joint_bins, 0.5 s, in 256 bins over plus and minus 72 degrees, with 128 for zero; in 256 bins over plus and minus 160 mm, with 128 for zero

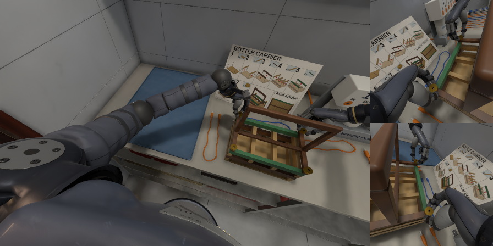R joints 55 34 -30 51 83 -89 -53, 615 -295 136, -23 13 -96, 52 86 -1, 18, tips 14 30 124, 24 63 126, 6 62 125, -10 40 63, -21 39 57. L joints 52 16 -53 82 54 -65 18, 592 -28 137, -16 -22 -96, -82 57 0, 18, tips 16 -30 124, 24 -63 126, 6 -64 125, -10 -40 62, -21 -39 56. Torso joints 743. Base. Head 25 55. Camera 116 30 644, 52 24 -82, 42 -91 0

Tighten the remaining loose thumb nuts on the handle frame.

96 144 137 185 90 166 231 6 128 130 127 128 126 128 127 127 127 128 128 125 128 129 125 149 106 129 65 177 98 20 8 128 128 128 128 128 128 128 128 128 128 127 126 128 128 127 128 128 128 128 128 128
